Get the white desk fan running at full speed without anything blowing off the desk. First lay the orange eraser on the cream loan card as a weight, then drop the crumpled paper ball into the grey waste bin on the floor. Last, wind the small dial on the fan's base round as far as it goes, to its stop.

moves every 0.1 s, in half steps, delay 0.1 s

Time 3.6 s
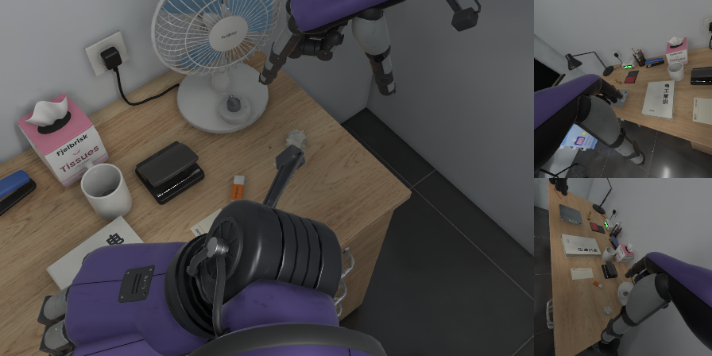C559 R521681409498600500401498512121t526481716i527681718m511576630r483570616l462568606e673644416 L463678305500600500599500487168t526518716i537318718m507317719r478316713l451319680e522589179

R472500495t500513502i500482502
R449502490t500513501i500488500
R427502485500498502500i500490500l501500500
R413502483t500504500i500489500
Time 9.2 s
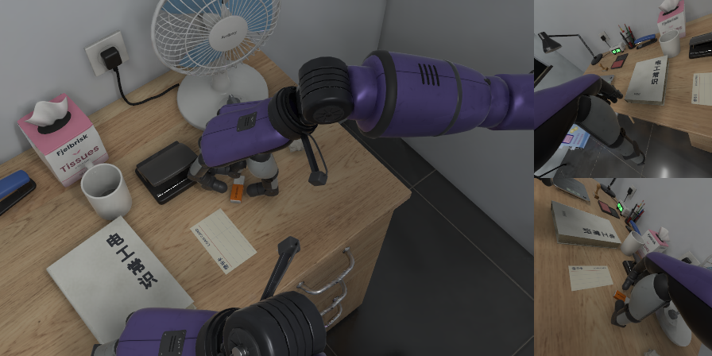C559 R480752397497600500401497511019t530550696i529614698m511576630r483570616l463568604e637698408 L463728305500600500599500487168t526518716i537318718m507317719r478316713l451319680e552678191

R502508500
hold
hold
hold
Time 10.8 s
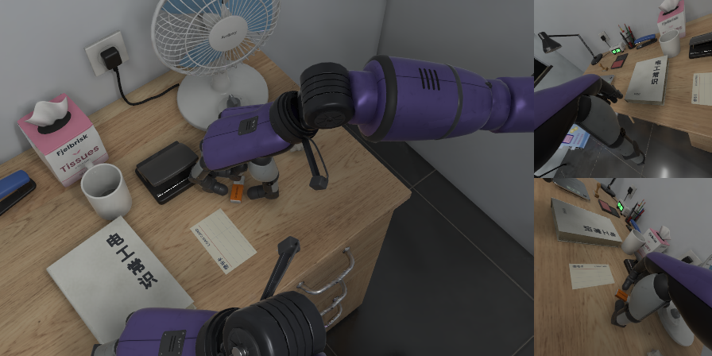C559 R479754397496600500401496511019t530550696i529614698m511576630r483570616l463568604e638698408 L463728305500600500599500487168t526518716i537318718m507317719r478316713l451319680e552678191

R502504498
hold
R502498500t500499500
hold
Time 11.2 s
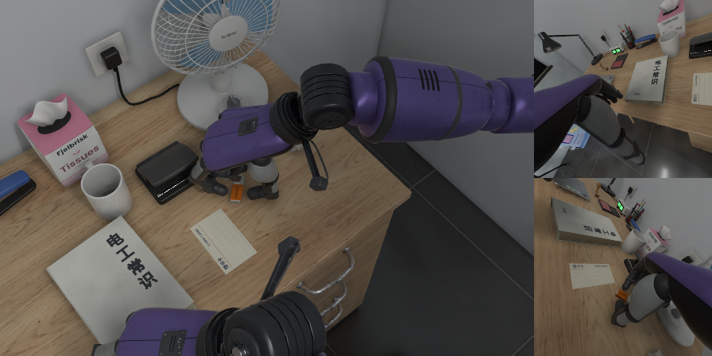C559 R479754397496600500401496511019t529550696i529614698m511576630r483570616l463568604e638698407 L463728305500600500599500487168t526518716i537318718m507317719r478316713l451319680e552678191

R502498500
hold
hold
hold
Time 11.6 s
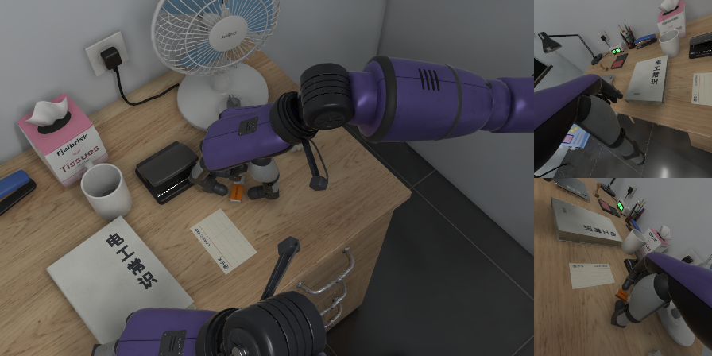C559 R479754397496600500401496511020t529549696i529614698m511576630r483570616l463568604e638698408 L463728305500600500599500487168t526518716i537318718m507317719r478316713l451319680e552678191

Rt500504500i500497500
Rt500506500i501495500
hold
Ri501495500
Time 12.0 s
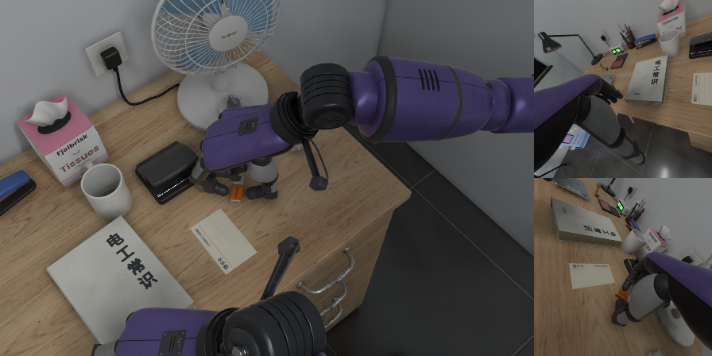C559 R479754397496600500401496511013t530554696i530610698m511576630r483570616l463568604e638698407 L463728305500600500599500487168t526518716i537318718m507317719r478316713l451319680e552678191

Rt500502500i500495500
Ri500495500
Rt500502500i500495500
Rt500503500i501495500
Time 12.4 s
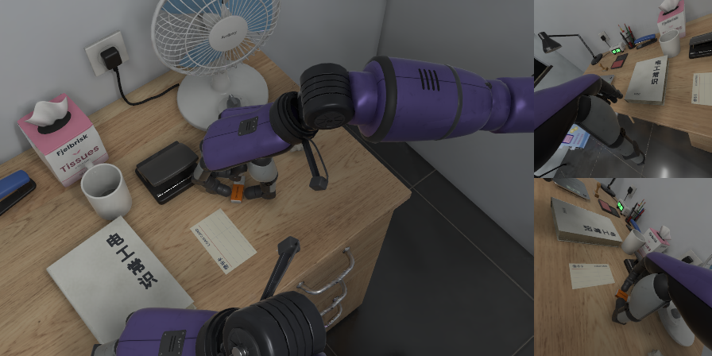C559 R479754397496600500401496511008t530557696i530605698m511576629r483570616l463568604e638698407 L463728305500600500599500487168t526518716i537318718m507317719r478316713l451319680e552678191

Rt500503500i501495500
Rt500504500i501495500
Rt500501499i500498499r500500499l500500499
Rt500503498i500496497m500500496r500501495l500501496
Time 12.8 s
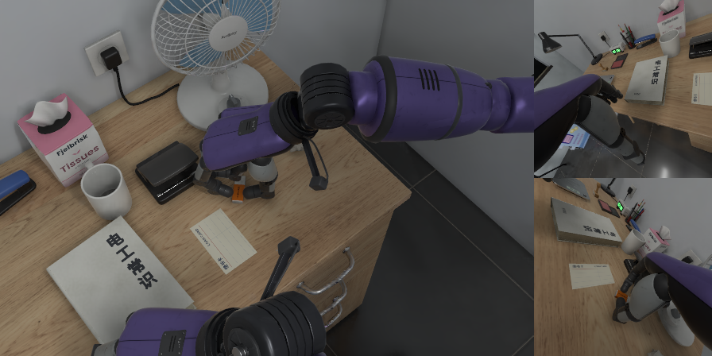C559 R479754397496600500401496511005t530558696i531602699m511576629r483570616l463568604e638698408 L463728305500600500599500487168t526518716i537318718m507317719r478316713l451319680e552678191

Rt501506497i501494496m500499494r500500495l501501495
Rr500500495l502501496
Rt501507498i501493498m500500494r500500495l501501496
Rm500500494r500501495l501501496
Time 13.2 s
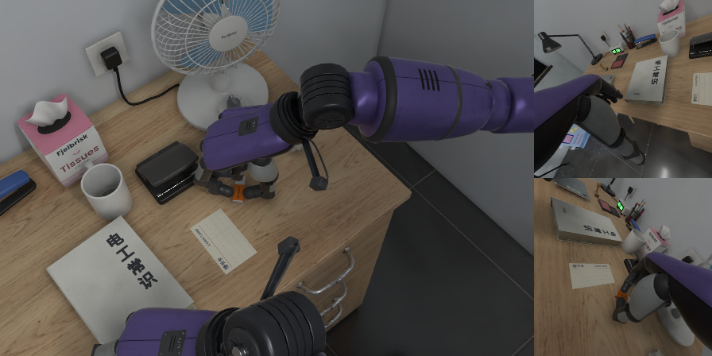C559 R479754397496600500401496511003t530559695i531602697m511575624r483571610l463570599e638698408 L463728305500600500599500487168t526518716i537318718m507317719r478316713l451319680e552678191

Rm500500494r500501495l500501496
R502496498m500500495r500501495l500501496
R502482498m500500495r499501495l500501496
R501462496500498500500m500501495r499501495l500501496
